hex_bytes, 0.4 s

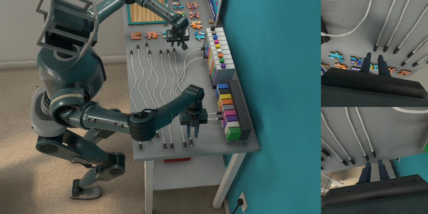R 175 1285 772, 3 94 -34, 100 0 10, 21. L 117 1286 1316, -4 94 34, -99 0 -13, 21. Base. Camera 1348, 3 81 58, 100 -3 0

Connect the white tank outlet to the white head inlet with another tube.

81180181E8047FE810CE080280280E8018017F1CFD800800800
